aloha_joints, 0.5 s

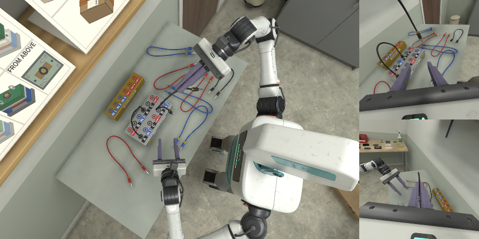R joints 133 65 -78 108 -61 70 10, 431 -162 461, 58 64 -50, 74 -67 0, 4. L joints 67 41 -47 120 -94 69 -6, 451 5 210, 28 -75 -60, -96 -28 -10, 56. Torso joints 324. Base. Camera 372 87 1085, 6 -22 -97, -97 -23 0
[1.166, 0.716, -0.812, 2.094, -1.645, 1.205, -0.096, 0.44, 2.325, 1.136, -1.368, 1.886, -1.056, 1.224, 0.179, 0.03, 0.324, 0.000, 0.000, 0.000]

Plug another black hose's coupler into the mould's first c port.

[1.166, 0.716, -0.812, 2.094, -1.645, 1.205, -0.096, 0.44, 2.325, 1.136, -1.368, 1.886, -1.057, 1.224, 0.179, 0.00, 0.324, 0.000, 0.000, 0.000]
